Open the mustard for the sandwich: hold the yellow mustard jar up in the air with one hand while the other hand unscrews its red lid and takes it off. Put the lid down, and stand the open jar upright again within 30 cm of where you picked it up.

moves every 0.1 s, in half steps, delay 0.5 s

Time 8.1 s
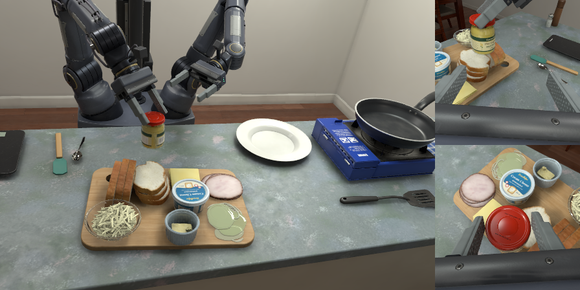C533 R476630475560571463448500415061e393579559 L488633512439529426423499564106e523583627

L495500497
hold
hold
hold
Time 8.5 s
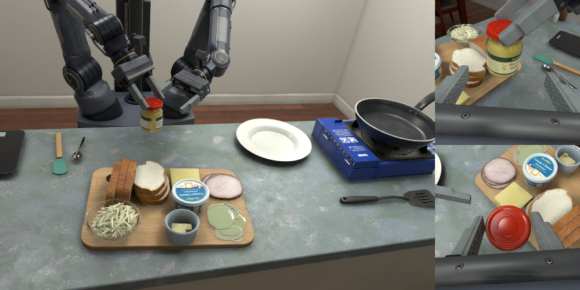C533 R473631491562571467452500412061e383578568 L480638504441532426422500562100e511578614

hold
R500498502 L499498504
L497496505
L497496505
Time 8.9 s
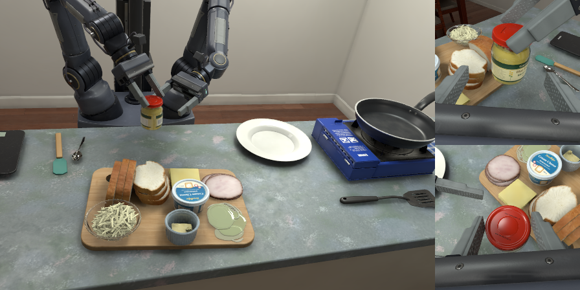C533 R473630492562571467452501412061e382578568 L479638503441531426422500562100e510578613

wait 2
L484506483500498500494
L468514464500498500486e443490442
L459520451e432492428
L460518453498500500480e441500433
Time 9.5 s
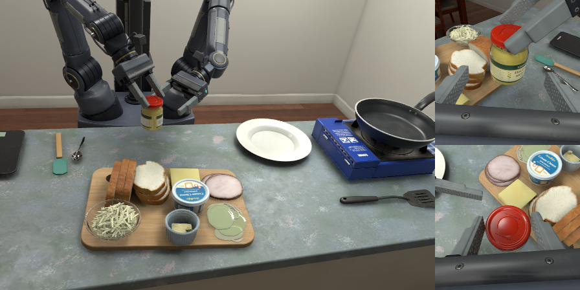C533 R473631492562571467452501412061e383578568 L479638504441531426422500562100e511578613

L468516462
R501496504 L476510474500500500500
L487504486
hold
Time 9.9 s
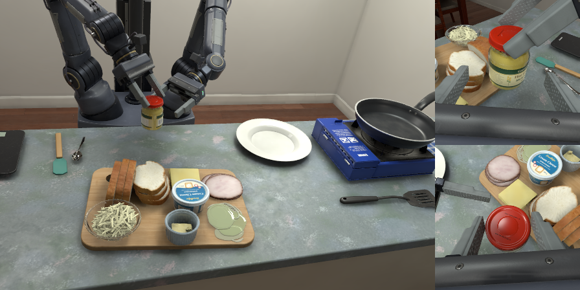C533 R473631492562571467452500412061e383577568 L476640500441531425421500562100e506577608

hold
L501498504500500500460
L500500502500500500460
L500500502500500500460
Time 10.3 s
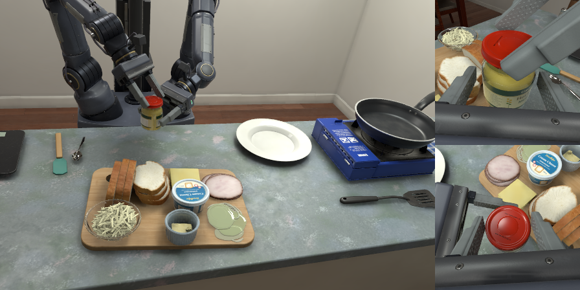C533 R473631492562571467452501412061e383578568 L469643491441531425421500562080e495577596

hold
L498498502500500500460
L500498502498500500490
L500498502498500500490
L500498502500500500490
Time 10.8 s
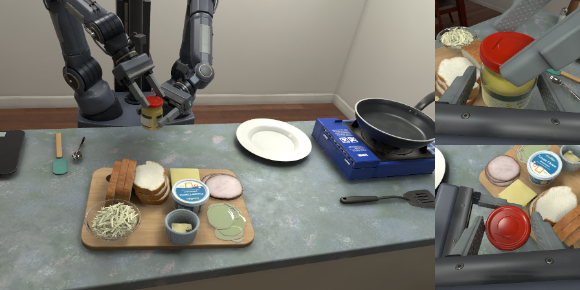C533 R473631492562571467452501412061e383578568 L469644490441531425421500562074e495577596

hold
hold
hold
hold
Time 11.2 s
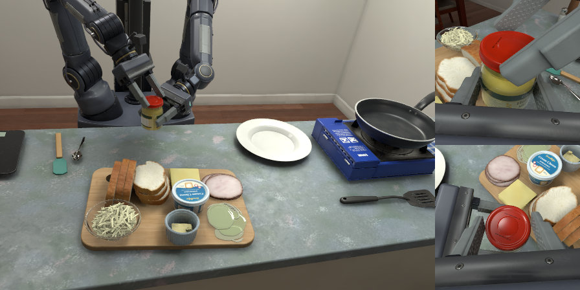C533 R473630492562571466452500412061e383578568 L469644490441531425421500562061e495577596

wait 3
R498498502500492500500 L498498502500506500500
R499498504500482500500 L499498504500512500500
R499498506500472502500 L497498505498522500500
R499498506498464502500 L497496505498528500500
R499498506498458500500 L495496507498534500500
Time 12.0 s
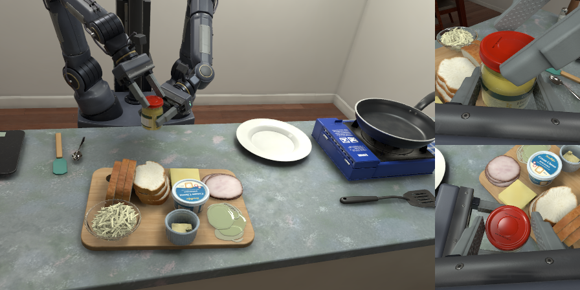C533 R473630492562571466452500412061e383578568 L469644490441531425421500562061e495577596

R499498506500456500500 L495496507500534500500
R499498506500456500500 L495496507500534502500
R499498506500458500500 L497496507500532502500
R499500506500460500500 L497498507498532500500
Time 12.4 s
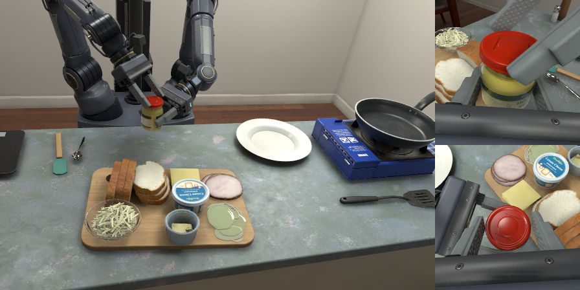C533 R473630492566571474463500407061e383578566 L468644490435531430427500568061e495578594

R499500506500460500500 L499496506498532500500e496520452
R499500504500460500500 L499496506498532500500
R499500504500460500500 L499496506498530500500
R499500504500460502500 L497496507498530502500
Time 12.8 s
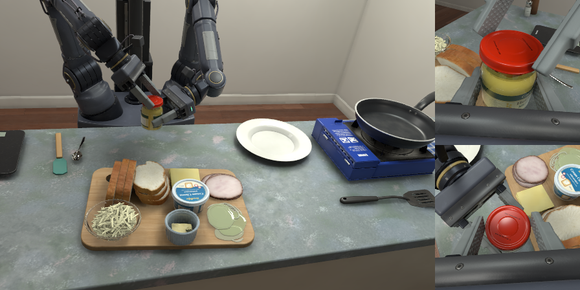C533 R473630493571571497496500400061e386580558 L468644491419532450447499585061e496581583

R499500504500460502500 L499496506498530502500
R499500504502462500500 L499498506498530500500
R499500504502468500500 L499498506498524500500
R498494502500482500500 L499496504500514502500
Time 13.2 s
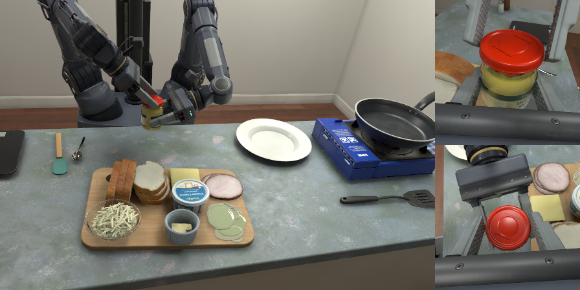C533 R473630494569570515522500402061e389582552 L467644492411532467465500594061e495584575

R498488502
R499488504
hold
R500498502
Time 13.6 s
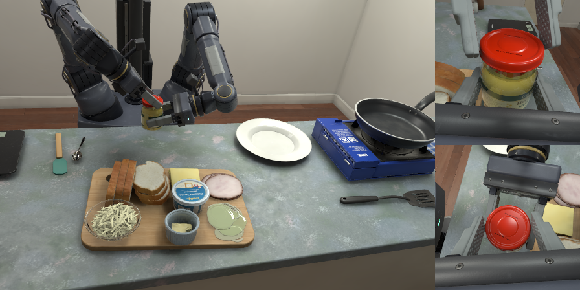C533 R473630494561570536551500414061e396588540 L467644493406531488488500599061e497590565

hold
hold
hold
R498486502500502500500
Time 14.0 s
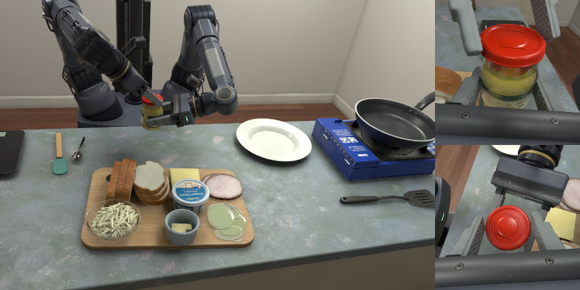C533 R473629495560571537553500415061e396589540 L467644493405531490490500599061e497591564

R495476503500506500500
R476478511500512500500
R453490520500518500500
R430500525500526500500 L501502504500492498500
R418508527500532500500 L502506502500482498500
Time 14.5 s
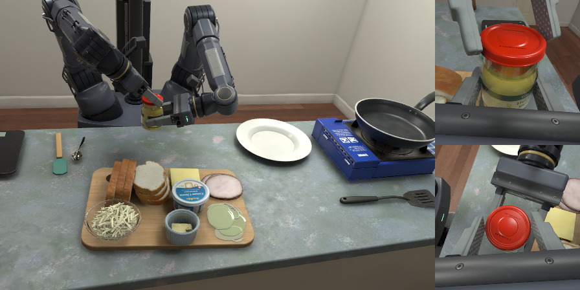C533 R473629494560571537552500415061e397589540 L467644493405531490490499599061e497591564

R426526526500536500500 L504508501498474500500
R442546518500538502500 L506512501498468500500e492480532
R459562511500536502500 L508514500500464500500
R465570507498536500500 L508516500500464500500
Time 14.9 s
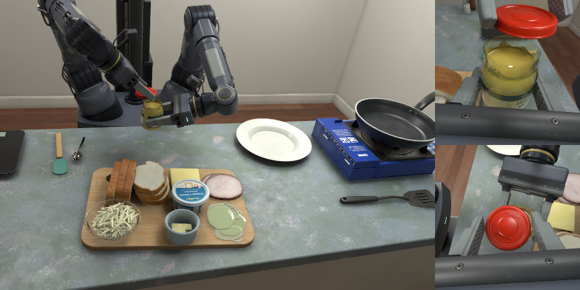C533 R466625497564570531543500410061e391585545 L467644493405531490489499599061e497591564

R471578508498534500500 L510514500500464500500
R477584505500532502500 L511514502500464500500
R486590501500528502500 L511514502500464500500
R494592499500524500500 L511516502500466500500
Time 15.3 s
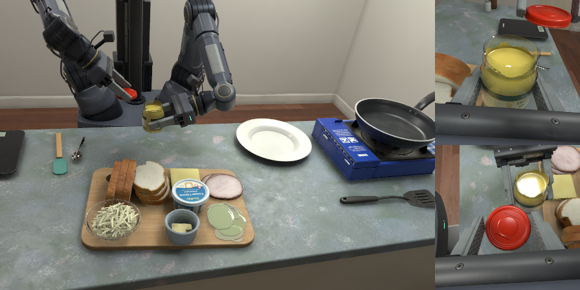C533 R451634501570570511515501401061e375580564 L468647493411531468466500594061e496586572

R498596500500522500500 L511516502500466500500
R500594498500520500500 L511520504500464500500e491490526
R500582498498516500500 L509532504500464500500e482496510
R498572500498510500500 L509548502500466500500
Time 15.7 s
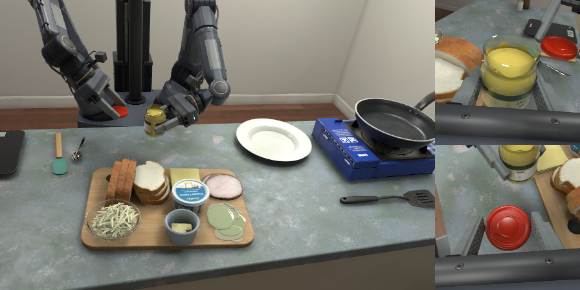C533 R447650502571571496494500400061e371580569 L470650492420531448445500584061e496583579

R498552502 L508560500500472500500
R500536502500502500500 L506564499500476500500
R500526502 L504554499500482500500
R500520502 L502538502500488500500
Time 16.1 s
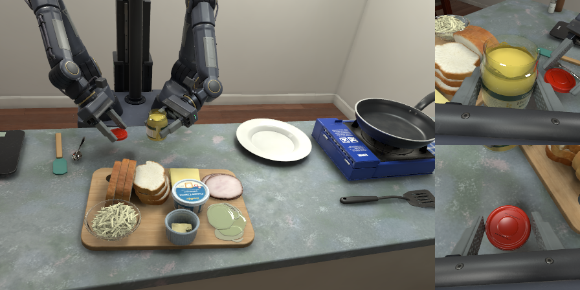C533 R446672501569570484478500403061e374581562 L473656493439531427423500564061e494580586

R500510502 L502516502498494500500
hold
hold
hold
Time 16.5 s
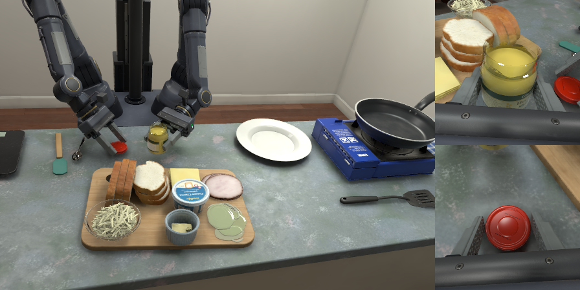C533 R446681501569571482475500403061e376582556 L474669492453532418413500550061e488583578

hold
hold
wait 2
R503502504500500502510
R503500504500500502523
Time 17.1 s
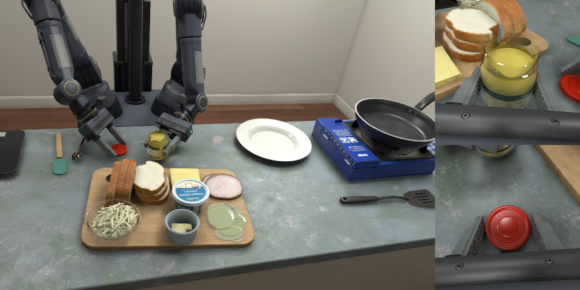C533 R446682501569570482475500403061e376583555 L474671492455531416412500547061e486584575

L500496502
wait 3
R502500500
hold
hold
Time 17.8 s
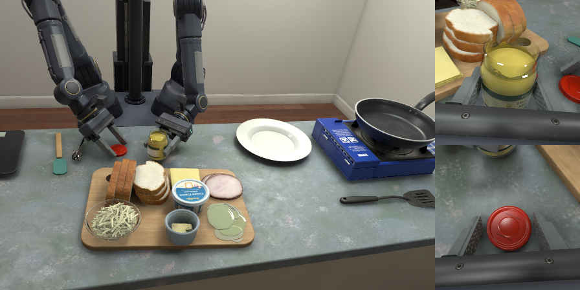C533 R446682501569571483475500403081e376583555 L474671492455531416412500547061e486584575

R495472503 L500504502
R487444505500500502503 L500512502
R479416508501502506500 L501516504
R473406510504506509505 L501514504
R471406508504508511500 L500512502
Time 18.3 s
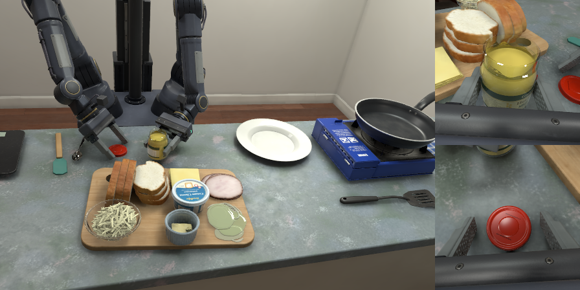C533 R446682501568571482475500403084e376583555 L474671492455531416412500547061e486584575

R473416506502508512504 L500512502
R478434504502506512500 L500508502
R485454505502504508500
R493476506503502504500
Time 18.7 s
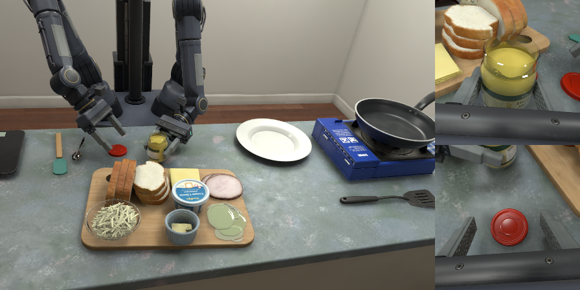C533 R443669502566573482474500403084e371580569 L474674492455531416412500547061e486586572

hold
hold
hold
hold
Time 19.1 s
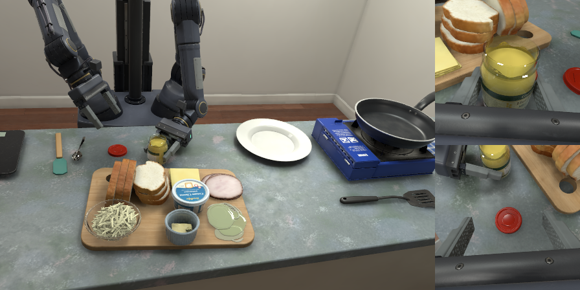C533 R438655502560578481470500405090e366580577 L474676492455531416412500547061e485587570

hold
L500500502
R502500502
hold
